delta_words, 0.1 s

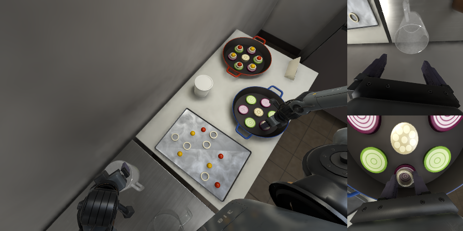R 537 858 281, 0 100 0, 89 0 45, 42. L -219 602 5, -24 91 34, -82 0 -58, 94. Base. Head -35 69. Camera 1893, 0 93 37, 100 0 0

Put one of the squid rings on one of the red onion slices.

R right 1 down 2 tipaway 0 open 9 L right 0 B500500500 E501500
